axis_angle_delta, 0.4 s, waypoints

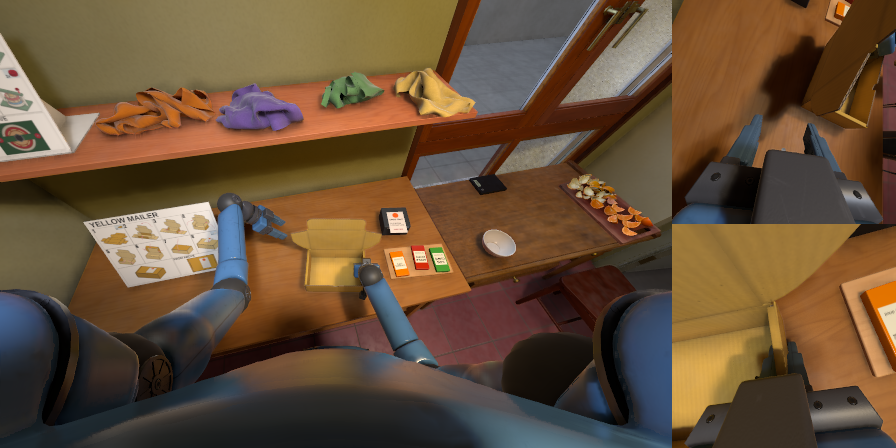R 484 -115 26, 54 -1 -84, -1 -100 0, 13. L 584 216 160, 7 -59 -80, -97 -24 9, 60. Base. Head 0 56. Camera 100 1 913, 56 0 -83, 0 -100 0

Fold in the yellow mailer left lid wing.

right position: 0.1 -0.1 -0.4; rotation: -0.05 -1.00 0.01 0.3; gripper: 0.0
left position: 0.5 -4.4 -0.2; rotation: -0.54 -0.35 -0.76 18.4
base: 0.0 0.0 0.0
head: 0.1 0.0
